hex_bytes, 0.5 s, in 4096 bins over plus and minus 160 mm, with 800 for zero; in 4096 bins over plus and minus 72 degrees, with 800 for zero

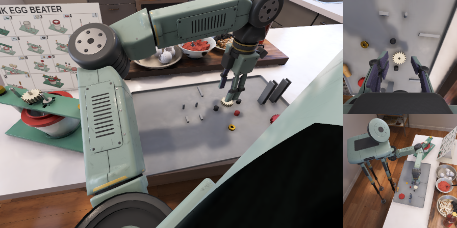R 195 350 397, 0 100 -1, -29 1 96, 57. Base. Head -40 50. Camera 423, 0 77 64, 100 0 0

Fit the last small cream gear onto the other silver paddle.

74D7EA8577F980A7CD875800800800800800
